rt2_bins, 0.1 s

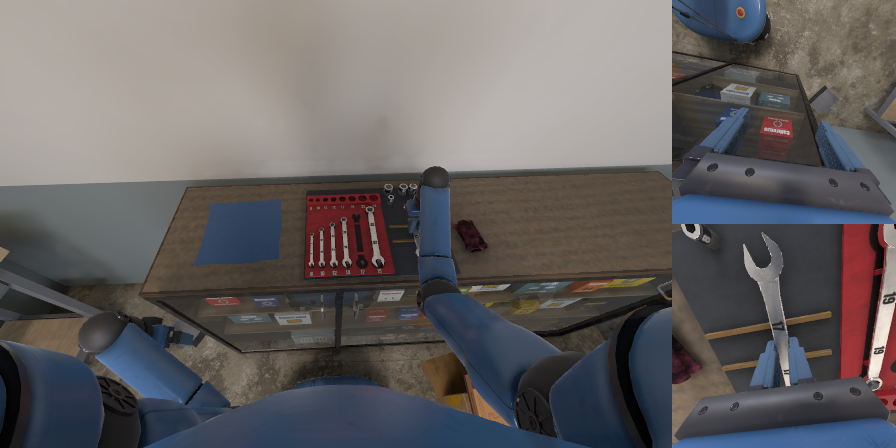R 596 -299 1054, 1 -1 -100, 0 100 -1, 17. L 278 449 1003, 12 0 -99, 0 100 0, 94. Base. Camera 104 -4 1743, 60 -3 -80, -5 -100 0

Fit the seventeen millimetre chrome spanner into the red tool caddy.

0 127 149 128 128 128 128 254 128 128 128 128 128 128 0 128 128 128
